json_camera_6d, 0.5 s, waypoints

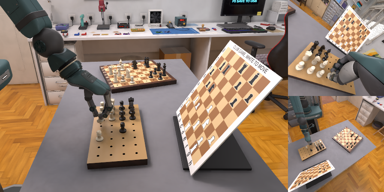R -134 51 676, 0 89 46, 98 10 -20, 6, tips 15 37 125, 24 58 126, 7 57 126. Camera 1274, 0 -89 -46
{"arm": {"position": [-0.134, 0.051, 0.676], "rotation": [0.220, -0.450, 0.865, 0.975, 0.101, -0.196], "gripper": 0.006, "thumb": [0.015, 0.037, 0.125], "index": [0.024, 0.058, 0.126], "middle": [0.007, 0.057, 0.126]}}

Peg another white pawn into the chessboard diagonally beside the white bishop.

{"arm": {"position": [-0.137, -0.036, 0.711], "rotation": [0.077, -0.458, 0.885, 0.997, 0.033, -0.070], "gripper": 0.000, "thumb": [0.015, 0.042, 0.123], "index": [0.023, 0.054, 0.125], "middle": [0.007, 0.055, 0.125]}}
